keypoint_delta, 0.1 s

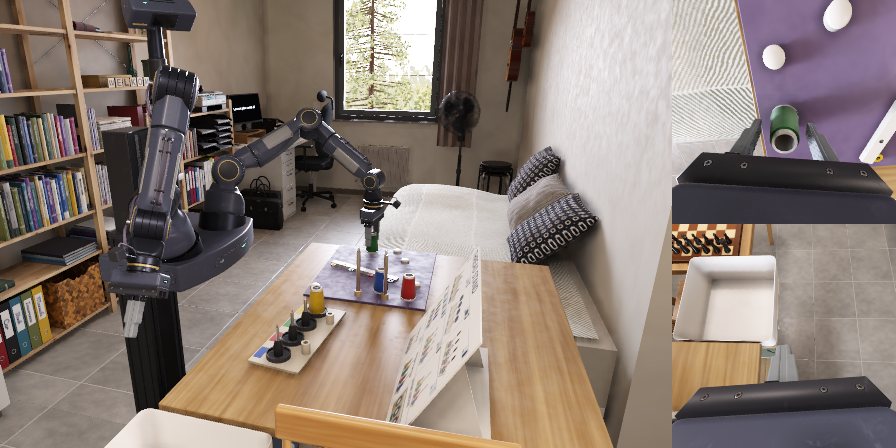R -419 510 856, -9 85 -53, -98 0 17, 0. L 132 593 1631, 0 100 0, -44 0 -90, 64. Base. Camera 1465, 0 31 95, 100 0 0

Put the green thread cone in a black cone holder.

R500500500504500499495500501 L500500500516499533483499466 B500500500
